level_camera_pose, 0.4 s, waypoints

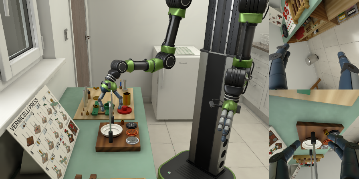R -121 568 1158, 14 88 -45, 97 -3 24, 75, tips 0 -46 146, 12 45 147, -12 46 147. L 364 515 820, -34 70 -63, 33 71 62, 126, tips 0 75 145, 12 -74 147, -12 -74 147. Base. Camera 683, 0 37 93, 100 -1 0
R470642539514588455597497524075t500500500i500500500m500500500 L591629455466570437533571562126t500500500i500500500m500500500 B500500500

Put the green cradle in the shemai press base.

R472641566504594467600497505087t500493500i500507500m500506499 Lm500499500
